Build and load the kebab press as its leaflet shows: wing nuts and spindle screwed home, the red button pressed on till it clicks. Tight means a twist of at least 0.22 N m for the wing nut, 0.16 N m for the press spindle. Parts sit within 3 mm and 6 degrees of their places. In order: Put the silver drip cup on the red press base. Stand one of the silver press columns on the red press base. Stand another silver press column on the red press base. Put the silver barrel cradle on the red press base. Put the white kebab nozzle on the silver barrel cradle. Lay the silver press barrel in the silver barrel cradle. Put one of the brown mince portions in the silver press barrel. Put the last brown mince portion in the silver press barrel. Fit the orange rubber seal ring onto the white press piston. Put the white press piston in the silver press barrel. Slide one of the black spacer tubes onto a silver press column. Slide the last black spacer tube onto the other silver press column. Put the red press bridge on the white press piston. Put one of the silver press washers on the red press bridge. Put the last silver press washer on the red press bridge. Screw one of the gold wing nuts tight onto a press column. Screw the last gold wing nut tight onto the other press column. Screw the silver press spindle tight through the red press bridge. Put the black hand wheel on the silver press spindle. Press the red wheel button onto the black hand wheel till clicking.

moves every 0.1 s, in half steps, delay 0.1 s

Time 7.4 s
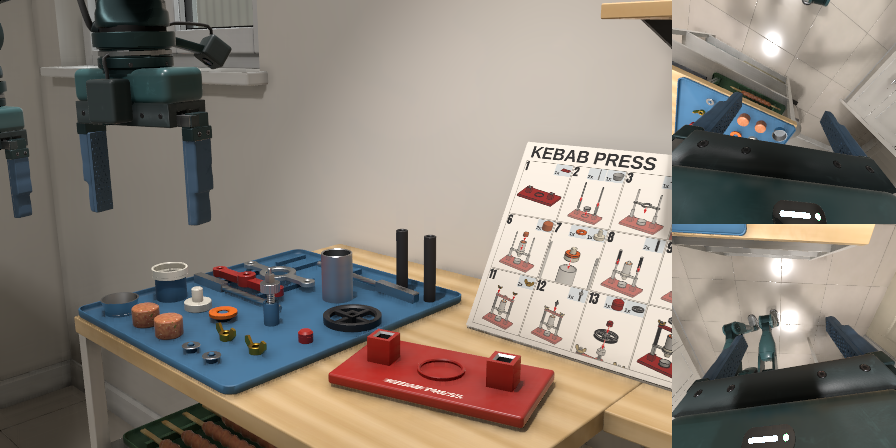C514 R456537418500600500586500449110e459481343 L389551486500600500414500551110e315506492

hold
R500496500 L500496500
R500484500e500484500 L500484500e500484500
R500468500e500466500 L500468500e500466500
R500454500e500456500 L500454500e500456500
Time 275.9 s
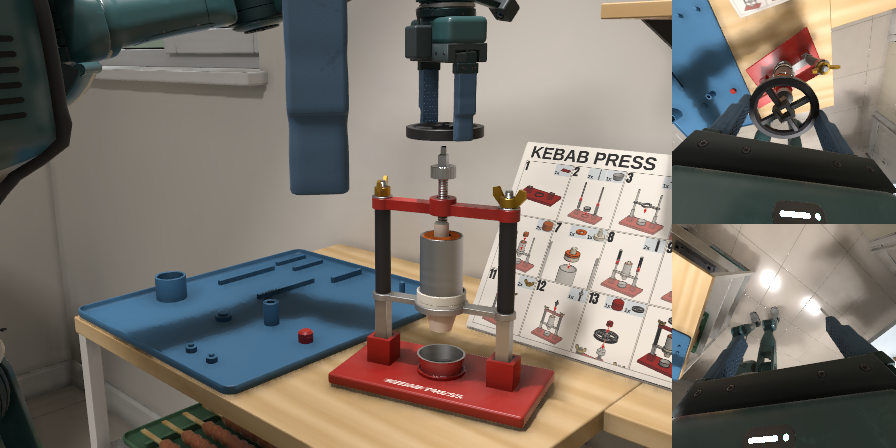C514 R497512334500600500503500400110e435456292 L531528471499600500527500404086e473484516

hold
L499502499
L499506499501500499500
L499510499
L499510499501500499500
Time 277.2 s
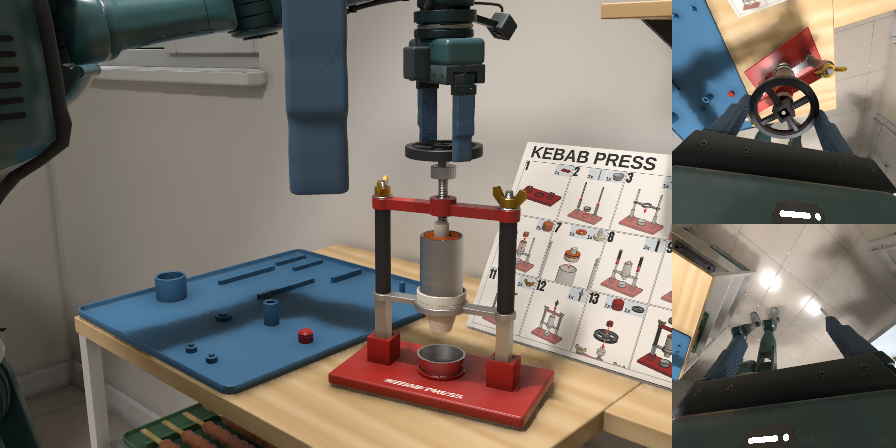C514 R497512334500600500503500400110e435456292 L530533471500600501527501404086e472486516

L500516500
L500510500
hold
hold
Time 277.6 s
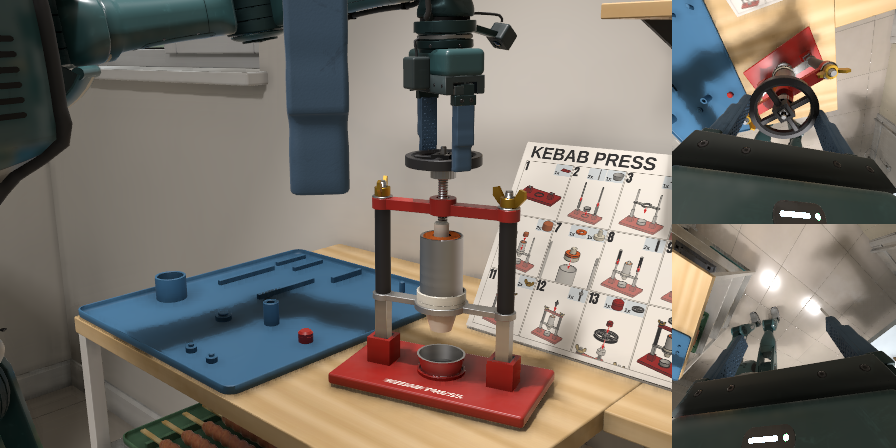C514 R497512334500600500503500400110e435456292 L530536471500600501527501404086e472488517

hold
L500500500500500500514
hold
hold
hold
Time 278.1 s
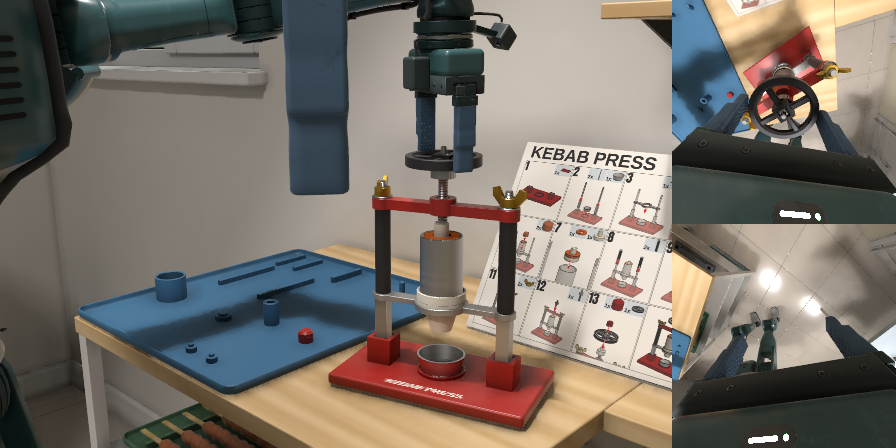C514 R497512334500600500503500400110e435456292 L530536471500600501527501404099e472488517

hold
hold
L500484500
L499468501
L493448504
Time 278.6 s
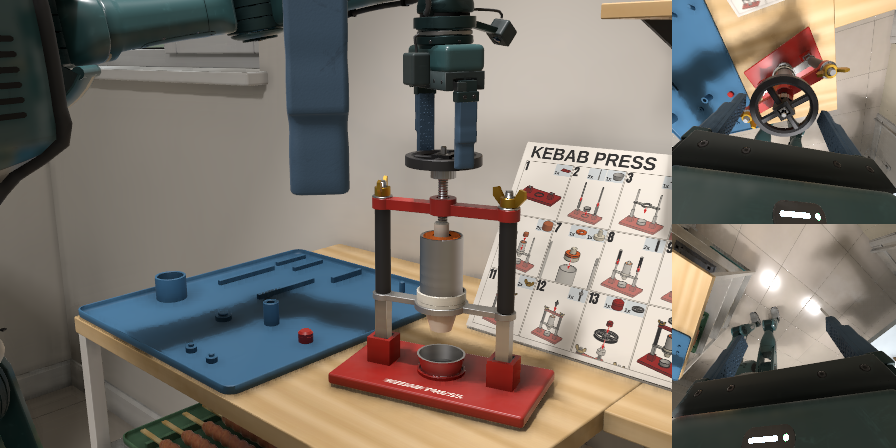C514 R497512334500600500503500400110e435456292 L530533471500600501527501404100e472486516

L485440510
L471456522
L454486537500498500460
L435514554500496500460
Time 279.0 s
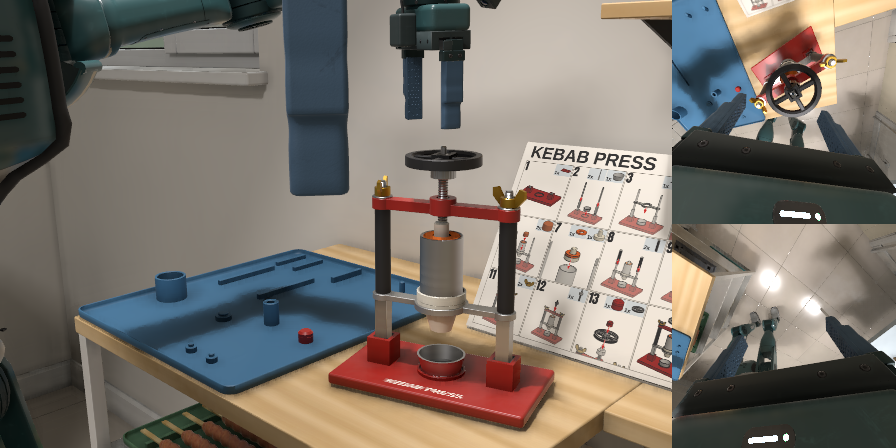C514 R497512333500600500503500400110e435456292 L524524475500600501528501404097e467483522

L418536566499496501460
L414554568499496501460
L416566566499496501460
L421578560500496503466
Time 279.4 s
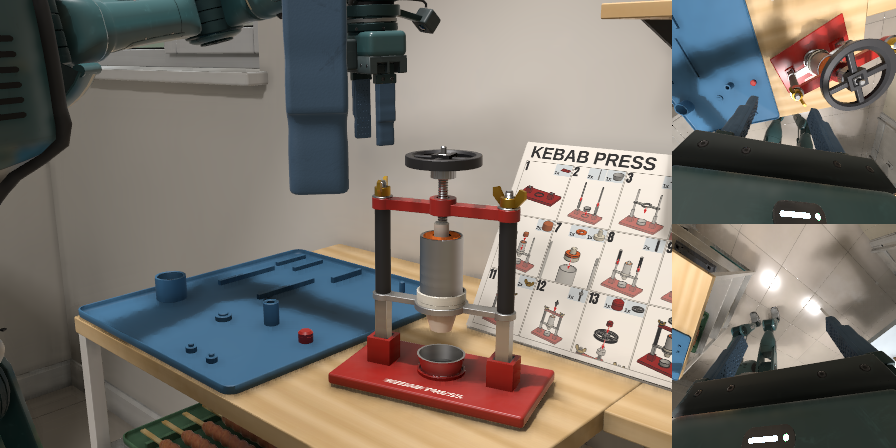C514 R497512334500600500503500400110e435456292 L508533488500600500531500405065e454488534

L429590554
L439600547499498501500
L447608541
L457614534500498500500
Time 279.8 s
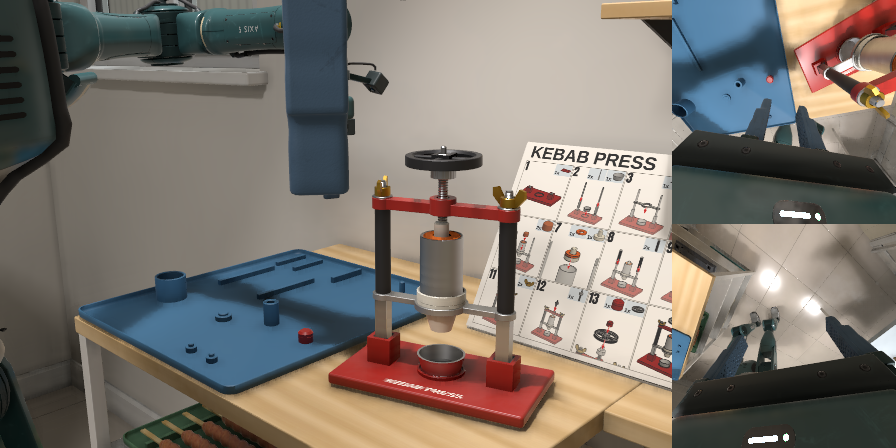C514 R497512334500600500503500400110e435456292 L493553499499600499533499405036e435496543

L468618525e475514506
L478618518
L486614512
L490600507
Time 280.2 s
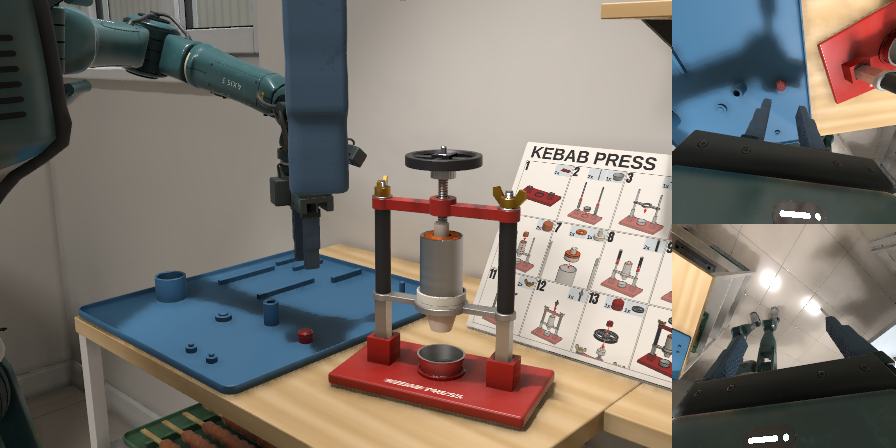C514 R497512333500600500503500400110e435456292 L486579504499600499533500406036e428500545

L496580504
L500556500
L500536500500498500500
L500522500
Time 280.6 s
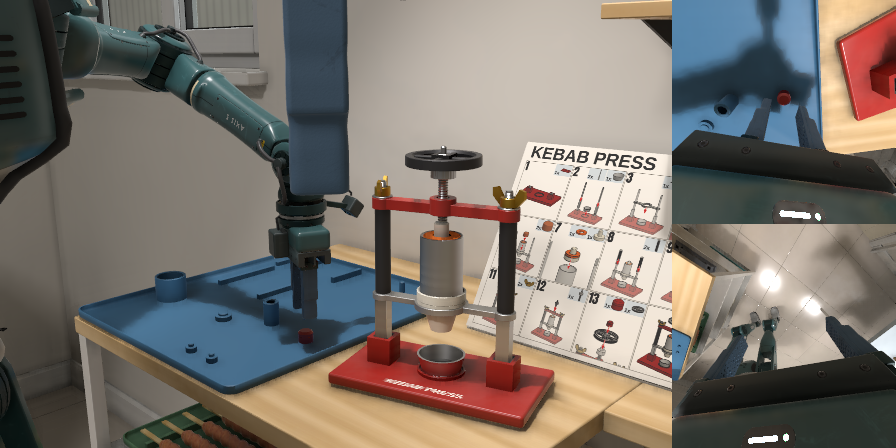C514 R497512334500600500503500400110e435456292 L486595505499600500533500406036e432504544

L500514500500500500500
L501508501
L500506500
hold
